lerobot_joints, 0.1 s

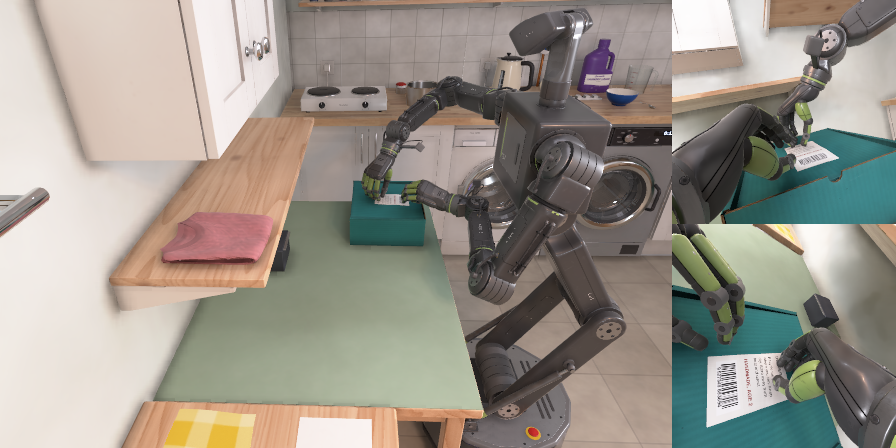R joints 85 69 -103 116 82 -37 -3, 431 -214 931, 2 2 -100, 63 78 3, 12, tips 15 35 123, 20 62 124, 4 63 124, -13 66 122, -28 67 109. L joints 26 11 -90 114 -59 -67 100, 335 -162 956, 59 -60 -54, -67 2 -74, 17, tips 15 -31 124, 21 -62 125, 4 -63 125, -12 -63 121, -28 -65 109. Torso joints 459. Base. Camera 498 1142 1625, 5 -86 -51, -100 -5 -3
{"right_j1.pos": 85.1, "right_j2.pos": 68.6, "right_j3.pos": -102.9, "right_j4.pos": 116.3, "right_j5.pos": 82.1, "right_j6.pos": -36.7, "right_j7.pos": -3.3, "right_grip.pos": 13, "right_thumb_x.pos": 15.5, "right_thumb_y.pos": 34.8, "right_thumb_z.pos": 122.9, "right_index_x.pos": 20.5, "right_index_y.pos": 61.9, "right_index_z.pos": 124.4, "right_middle_x.pos": 3.9, "right_middle_y.pos": 62.8, "right_middle_z.pos": 124.3, "right_ring_x.pos": -12.6, "right_ring_y.pos": 65.7, "right_ring_z.pos": 121.6, "right_little_x.pos": -27.5, "right_little_y.pos": 67.4, "right_little_z.pos": 109.3, "left_j1.pos": 25.9, "left_j2.pos": 10.6, "left_j3.pos": -89.9, "left_j4.pos": 114.3, "left_j5.pos": -59.2, "left_j6.pos": -67.2, "left_j7.pos": 100.0, "left_grip.pos": 17, "left_thumb_x.pos": 15.0, "left_thumb_y.pos": -30.9, "left_thumb_z.pos": 123.9, "left_index_x.pos": 21.0, "left_index_y.pos": -62.5, "left_index_z.pos": 125.1, "left_middle_x.pos": 3.6, "left_middle_y.pos": -62.7, "left_middle_z.pos": 125.2, "left_ring_x.pos": -12.4, "left_ring_y.pos": -63.1, "left_ring_z.pos": 121.5, "left_little_x.pos": -27.9, "left_little_y.pos": -64.9, "left_little_z.pos": 109.4, "t1.pos": 459.3, "forward.pos": 0.0, "left.pos": 0.0, "turn_left.pos": 0.0}

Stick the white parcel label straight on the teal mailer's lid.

{"right_j1.pos": 84.7, "right_j2.pos": 68.3, "right_j3.pos": -103.3, "right_j4.pos": 115.8, "right_j5.pos": 81.8, "right_j6.pos": -36.6, "right_j7.pos": -3.3, "right_grip.pos": 25, "right_thumb_x.pos": 14.5, "right_thumb_y.pos": 26.9, "right_thumb_z.pos": 124.9, "right_index_x.pos": 21.5, "right_index_y.pos": 66.9, "right_index_z.pos": 126.4, "right_middle_x.pos": 3.9, "right_middle_y.pos": 66.8, "right_middle_z.pos": 126.3, "right_ring_x.pos": -12.6, "right_ring_y.pos": 64.8, "right_ring_z.pos": 121.6, "right_little_x.pos": -27.4, "right_little_y.pos": 67.6, "right_little_z.pos": 109.3, "left_j1.pos": 28.6, "left_j2.pos": 16.1, "left_j3.pos": -89.6, "left_j4.pos": 118.5, "left_j5.pos": -54.7, "left_j6.pos": -63.7, "left_j7.pos": 101.4, "left_grip.pos": 18, "left_thumb_x.pos": 14.8, "left_thumb_y.pos": -31.0, "left_thumb_z.pos": 123.9, "left_index_x.pos": 21.0, "left_index_y.pos": -63.2, "left_index_z.pos": 125.0, "left_middle_x.pos": 3.6, "left_middle_y.pos": -62.8, "left_middle_z.pos": 125.2, "left_ring_x.pos": -12.4, "left_ring_y.pos": -62.7, "left_ring_z.pos": 121.5, "left_little_x.pos": -28.0, "left_little_y.pos": -64.5, "left_little_z.pos": 109.4, "t1.pos": 459.3, "forward.pos": -0.1, "left.pos": -0.2, "turn_left.pos": 0.0}
